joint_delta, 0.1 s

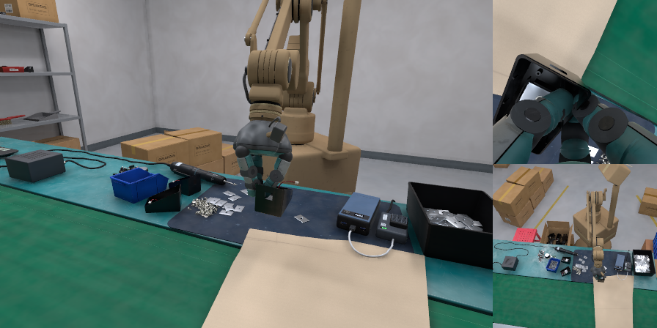R joints -52 39 123 0 70 95, 447 542 134, 20 27 -94, 73 -68 -4, 0, tips 0 -12 120, 8 5 119, -8 5 119. Torso joints 5. Camera 656 980 342, -37 -87 -32, -92 38 2

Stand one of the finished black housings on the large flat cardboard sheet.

R492570444500498516500t500517487i492490492m509490492
